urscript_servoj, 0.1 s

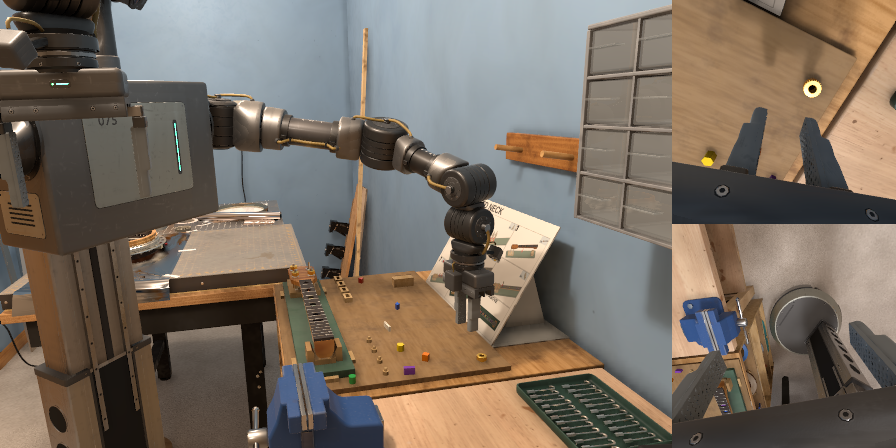R joints 152 39 -124 130 -68 41 -141, 381 -280 1342, 0 0 -100, -70 -72 0, 110. L joints 81 30 -104 57 -71 4 -11, 620 351 972, 0 0 -100, 77 -63 0, 31. Torso joints 905. Base. Camera 870 -588 1417, -49 84 -23, 87 50 -4
servoj([2.6583, 0.6866, -2.1716, 2.2695, -1.1825, 0.7128, -2.4687]) # right
rq_move(0) # right
servoj([1.4203, 0.5181, -1.8076, 0.9889, -1.2384, 0.0621, -0.1902]) # left
rq_move(183) # left
set_torso([0.905])
set_base([0.000, 0.000, 0.0000])

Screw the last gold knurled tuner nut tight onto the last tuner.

servoj([2.6589, 0.6878, -2.1717, 2.2700, -1.1826, 0.7136, -2.4690]) # right
servoj([1.3623, 0.3748, -1.8037, 0.6465, -1.2266, 0.1271, -0.0649]) # left
